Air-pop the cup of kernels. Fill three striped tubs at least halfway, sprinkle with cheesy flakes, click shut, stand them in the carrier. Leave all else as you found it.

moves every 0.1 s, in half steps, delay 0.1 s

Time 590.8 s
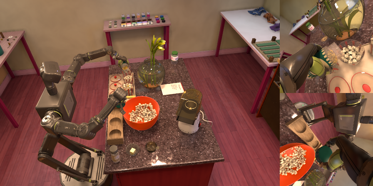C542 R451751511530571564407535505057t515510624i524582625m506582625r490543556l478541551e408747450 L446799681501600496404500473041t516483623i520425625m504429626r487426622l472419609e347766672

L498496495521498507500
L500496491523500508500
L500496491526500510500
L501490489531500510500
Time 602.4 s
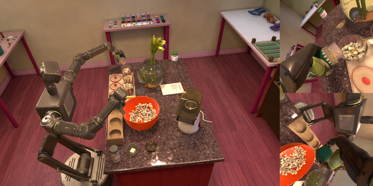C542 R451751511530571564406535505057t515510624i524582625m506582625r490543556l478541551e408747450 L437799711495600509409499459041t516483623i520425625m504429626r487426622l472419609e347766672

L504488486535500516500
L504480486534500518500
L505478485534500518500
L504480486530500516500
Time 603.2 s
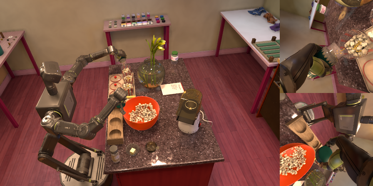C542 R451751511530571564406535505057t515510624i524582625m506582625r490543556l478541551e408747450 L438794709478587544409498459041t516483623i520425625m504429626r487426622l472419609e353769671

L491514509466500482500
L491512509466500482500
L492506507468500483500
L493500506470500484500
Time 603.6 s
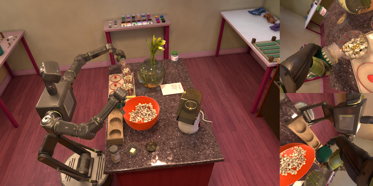C542 R451751511530571564407535505057t515510624i524582625m506582625r490543556l478541551e408747450 L437798710488596524409498459041t516483623i520425625m504429626r487426622l472419609e348767672

L496496500481500489500
hold
hold
hold
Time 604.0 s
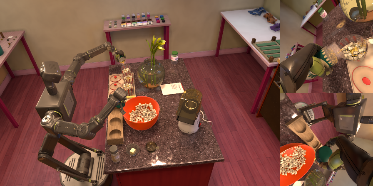C542 R451751511530571564407535505057t515510624i524582625m506582625r490543556l478541551e408747450 L437799711495599509409499459041t516483623i520425625m504429626r487426622l472419609e347765672

hold
hold
hold
hold
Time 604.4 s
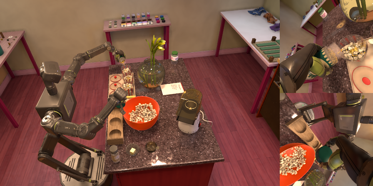C542 R451751511530571564406535505057t515510624i524582625m506582625r490543556l478541551e408747450 L437799711495599509409499459041t516483623i520425625m504429626r487426622l472419609e347765672

L498496499495500496500
L497496501488500492500
L495496502480500491500
L496494500474502486500
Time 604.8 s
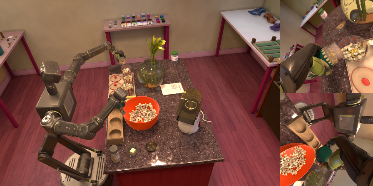C542 R451751511530571564406535505057t515510624i524582625m506582625r490543556l478541551e408747450 L437799711498600505409500459041t516483623i520425625m504429626r487426622l472419609e346765672

L496488498468502483500
L496480500468500483500
L498472495468500483500
L500468487470500484500
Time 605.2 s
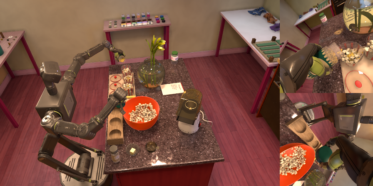C542 R451751511530571564407535505057t515510624i524582625m506582625r490543556l478541551e408747450 L437797711509598483408501460041t516483623i520425625m504429626r487426622l472419609e347766672

L502468466475504488500
L508470444480506491500
L515472419485508493500
L518476403489510495500
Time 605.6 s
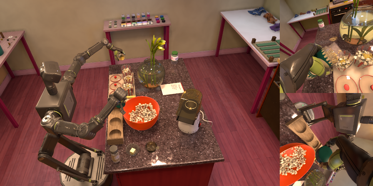C542 R451751511530571564406535505057t515510624i524582625m506582625r490543556l478541551e408747450 L439790704517591463408502462041t516483623i520425625m504429626r487426622l472419609e347765672

Rt503534493i499484498 L519478396489512495500
L519478395488512497500
L519476395490512498500
L519476396491512496500
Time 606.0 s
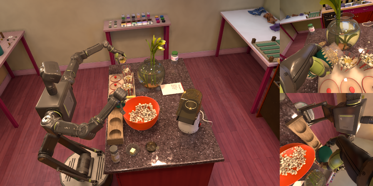C542 R451751510530571564406535505057t515510624i524582625m506582625r490543556l478541551e408747450 L443786681516587454405502469041t516483623i520425625m504429626r487426622l472419609e343762672

L519478396489512495500
L519478396489512495500
L519478395490512498500
L518478394491514500500
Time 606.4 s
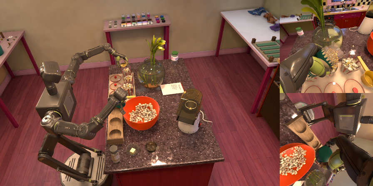C542 R451751511530571564406535505057t515510624i524582625m506582625r490543556l478541551e408747450 L448782659514583446403502478041t516483623i520425625m504429626r487426622l472419609e344763672

L516482393492518503500
Rt503533493 L514486392494520504500e562528489
L512488391495522506500
L510486390494524508500
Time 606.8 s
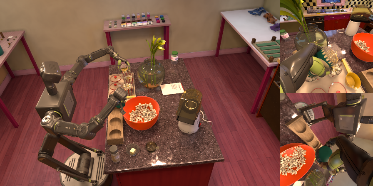C542 R451751511530571564407535505057t515510624i524582625m506582625r490543556l478541551e408747450 L451778635505580441400499490041t516483623i520425625m504429626r487426622l472419609e355770671

L509488388496526509500
L511488389496524509500
L511488389496524509500
L510488390497524507500
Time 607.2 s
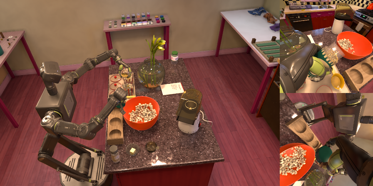C542 R451751511530571564407535505057t515510624i524582625m506582625r490543556l478541551e408747450 L454776612489578439401493509041t516483623i520425625m504429626r487426622l472419609e372775664

L510488390497524507500
L511486389496524509500
L511488389496524509500
L511488389497524507500e570492433
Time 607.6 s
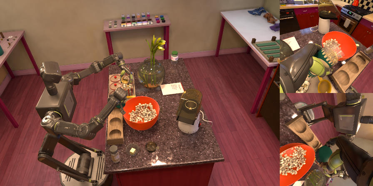C542 R451751511530571564407535505057t515510624i524582625m506582625r490543556l478541551e408747450 L456774588472575440405487527041t516483623i520425625m504429626r487426622l472419609e389777653

L509488388497522507500e565488429
L509488388494522508500e562488423
L509488388494524508500
L510490390497524507500
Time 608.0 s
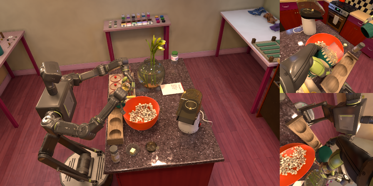C542 R451751510530571564407535505057t515510624i524582625m506582625r490543556l478541551e408747450 L458771564457571444412482544041t516483623i520425625m504429626r487426622l472419609e404775638

L511490389497524507500
L509490390496522509500
L501492397497520507500
L495498410498516505500
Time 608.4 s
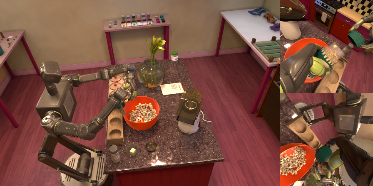C542 R451751510530571564406535505057t515510624i524582625m506582625r490543556l478541551e408747449 L460769540443566452423477560041t516483623i520425625m504429626r487426622l472419609e415771616

L482510433498510504500
L471520454497506501500
L472518474
L479512488
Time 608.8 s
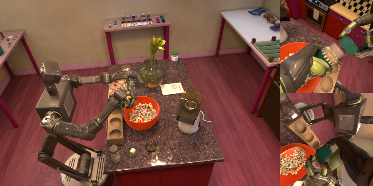C542 R451751510530571564406535505057t515510624i524582625m506582625r490543556l478541551e408747449 L457771524436564457430476567041t516483623i520425625m504429626r487426622l472419609e417771604

L488504497
hold
hold
hold
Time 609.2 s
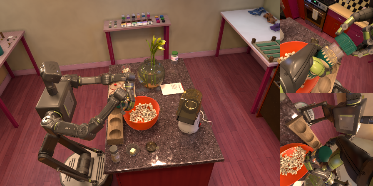C542 R451751510530571564407535505057t515510624i524582625m506582625r490543556l478541551e408747449 L454773522436564456430476568041t516483623i520425625m504429626r487426622l472419609e417773604

L497498503
hold
R497498503 L501498507
R498500504 L505498509499502497500
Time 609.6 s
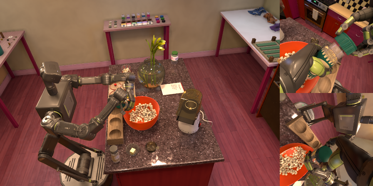C542 R451751510530571564406535505057t515510624i524582625m506582625r490543556l478541551e408747449 L454774522436563456430476568041t516483623i520425625m504429626r487426622l472419609e417773604

R500506509
R503512512
R502514514
R503514517
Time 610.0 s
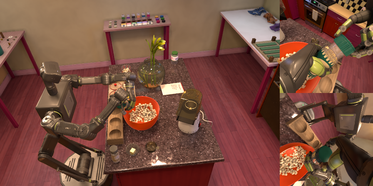C542 R452753512530571564406535505057t515510624i524582625m506582625r490543556l478541551e409748450 L455774523436564457431477568041t516483623i520425625m504429626r487426622l472419609e417773604

R502512514
R501510512
R500506509500502500500
R500504509503504503500
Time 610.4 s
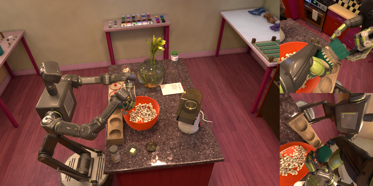C542 R453756515530571564406535505057t515510624i524582625m506582625r490543556l478541551e409749451 L455774523437564457431477568041t516483623i520425625m504429626r487426622l472419609e417773604

R498502505506514511500 L499496502497496497500
R498500504510526522500 L497496501496492494500
R498500504517540536500 L497496501496488489500e495506526
R498500504522554548500 L498494499493484486500
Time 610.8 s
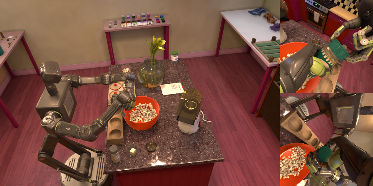C542 R453757515530571563405523520057t515510624i524582625m506582625r490543556l478541551e409751451 L456774523440565453427481566041t515483623i520425625m504429626r487426622l472418609e416774606

R497500501527564556500e479542451 L498494499492482483500
R497500501532570561500 L498496499493480481500
R497500501533572563500 L498496499493478481500
R499500502532574565500e452538432 L498496499493478481500
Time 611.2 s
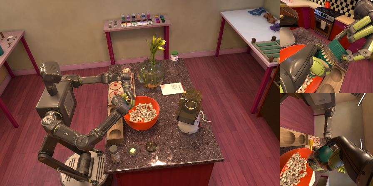C542 R454756515530571563425476562057t515510624i524582625m506582625r490543556l478541551e405760440 L457774522456569442417494555041t515482623i520425625m504429626r487426622l472418609e414778614

R499500502532574565500 L500496500493480481500
R499500502532574565500 L500496500491480481500
R499500502532572565500 L499496502493478481500
R498498504531570562500e440478448 L499494502492478483500e495504511
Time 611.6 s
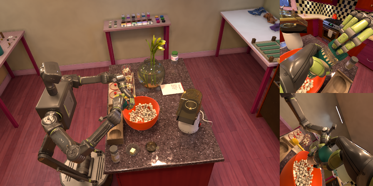C542 R454756515530572563488437577057t515510624i524582625m506582625r490543556l478541551e393766426 L458774521476569432409509541041t515482623i520425625m504429626r487426622l472418609e411782620

R497498503526558549500 L499494502493484486500
R497498503519546540500 L497496501495488487500
R498500504517540534500 L499498502496488489500
R498498504515536531500 L499498502497490492500
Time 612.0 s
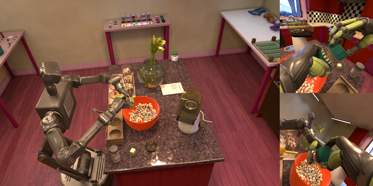C542 R454756515530571563541431559057t516510624i524582625m506582625r490543556l478541551e382759417 L458773521492568427407520530040t515482623i520425625m504429626r487426622l472418609e409784624

R497498503513530526500 L497496501497492492500
R497498503512524523500e480434504 L497496501499492493500
R497498503511522520500t502532494i498485498m500484496e486444507 L497498501498494495500
R496498505509522519500 L499498502498494495500
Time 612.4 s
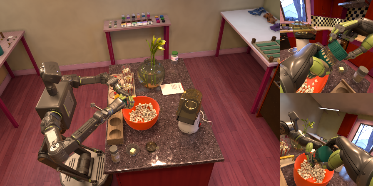C542 R454757515530571564565436541057t515510624i524582625m506582625r490543556l478541551e377746416 L459773521500566425406526523041t515482623i520425625m504429626r487426622l472418609e409786624

R498498505509522519500e504498502 L499498502498494495500
R498500504510522522500 L499498502498492495500
R499500502516536533500t503533493i498484498m500483496e521530503 L499498502498488490500
R499498502524556548500 L500496500496484485500
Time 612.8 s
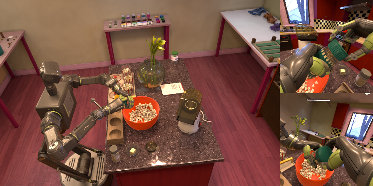C542 R454757515529571564580445524057t515510624i524582625m506582625r490543556l478541551e376743417 L459773521507564424407531518041t515483623i520425625m504429626r487426622l472418609e408788624

R499498502528564554500 L499496502494482484500
R498496504523558550500 L498496504493484486500
R497496503517540536500 L497498503495488491500
L497498501
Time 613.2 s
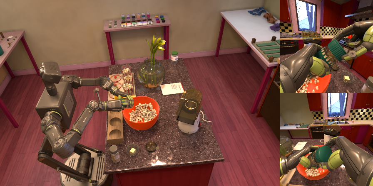C542 R454757515530571564595478480057t515510624i524582625m506582625r490543556l478541551e382743421 L460772521522559422409541505040t515483623i520425625m504429626r487426622l472418609e406794623

R497498501
R497498501500502500500
R497498501
hold
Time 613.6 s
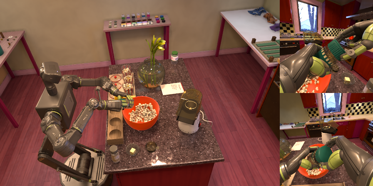C542 R454757515530571564595482475057t515510624i524582625m506582625r490543556l478541551e384741422 L460772520524559423409542504040t515483623i520425625m504429626r487426622l472418609e406795622

hold
R498498504
R499498506 L498500504
L498502505
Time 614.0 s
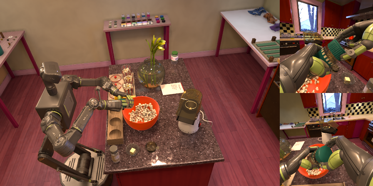C542 R454757515530571564595482475057t515510624i524582625m506582625r490543556l478541551e384741422 L460772521524559423409542504040t515483623i520425625m504429626r487426622l472418609e406795622

R498498505 L498500504
hold
hold
hold
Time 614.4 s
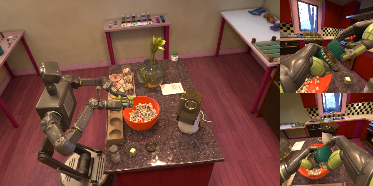C542 R454757516530571564595482475057t515510624i524582625m506582625r490543556l478541551e384741423 L460773521524559422409542504040t515483623i520425625m504429626r487426622l472418609e406795623

R497496501504512511500
R497496503510526522500
R497496503513530526500e515472525
R498498504514530526500
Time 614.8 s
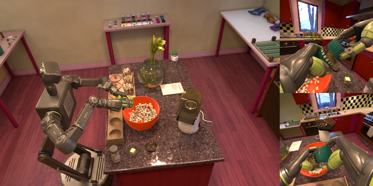C542 R454757516530571563593494463057t514510624i524582625m506582625r490543556l478541551e386739425 L460773521524559422409542504040t515483623i520425625m504429626r487426622l472418609e406795623

R497498503514530528500
R497496503512530527500
R497496503513530526500
R497498501513530526500t506533493
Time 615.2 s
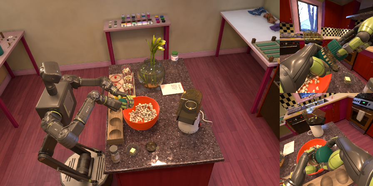C542 R454757516530571564581516444057t511511624i524582625m507583625r490543556l478541551e389734430 L460773521523559422409542504040t515482623i520425625m504429626r487426622l472419609e406795623

R497498501514532528500t510533493m499481495
R497498501512530527500t511532493i498485498 L499496502501498498500
R497498501499498497500t512532494 L497498501500500500500t501481497i500513498m500503499r500502500
Rt516532494
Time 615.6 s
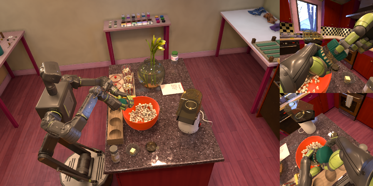C542 R454757516530571564565533432056t507511623i525581626m508583625r490543556l478541551e392731435 L460773521522560423409541505035t515480623i521426625m504433625r487429621l472418609e406794623

hold
Rm498483496 L496496500r500502500
L497496503499498497500
Lt501482498
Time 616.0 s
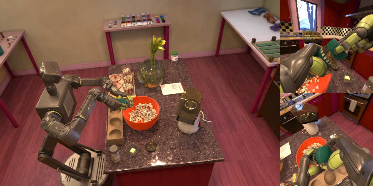C542 R454757516530571564572527436057t512510624i525581625m506582625r490543556l478541551e391732434 L460773521522560423409540505035t515480623i521426625m504433625r487429621l472418609e406794623

L497498501t501485498i500511499m500502499
Rt512532494 Lt501486499i500510499m500501499
Lt501487499i500509499
Lt500488499
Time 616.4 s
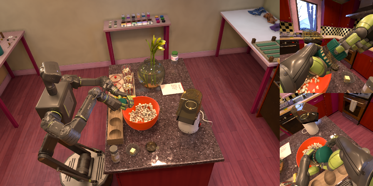C542 R454757516530571564572527436057t513510624i525581625m506582625r490543556l478541551e391732434 L460773521522560423409540505037t515481623i521426625m504432625r487430621l472418609e406794623

Rt513532494
Lt501486499
Li500510499
Lt501485498r500502500
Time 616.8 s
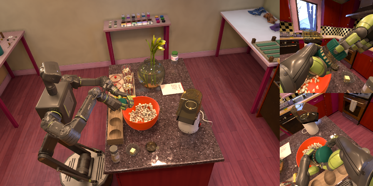C542 R454757516530571564572527436057t514510624i525581625m506581625r490543556l478541551e391732434 L460773521522560423409540505038t515482623i521426625m504433624r487430621l472418609e406794623

hold
hold
Li500511499r500502499
hold
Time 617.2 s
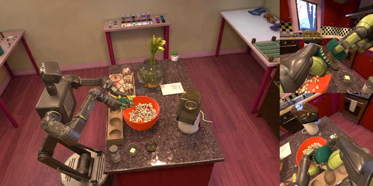C542 R454757516530571564572527436057t514510624i525581625m506581625r490543556l478541551e391732434 L460773521521560423408540506037t516481623i521425625m504433624r487430622l472418609e406794623

Rt512533493i497486498 Lt501484498
hold
hold
hold
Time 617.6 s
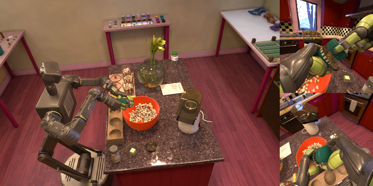C542 R454757516530571564572527436057t514510624i524581625m506581625r490543556l478541551e391732434 L460773521521560423408540506037t516481623i521425625m504433624r487430621l472418609e406794623

hold
hold
Rt513534493i497485498
hold
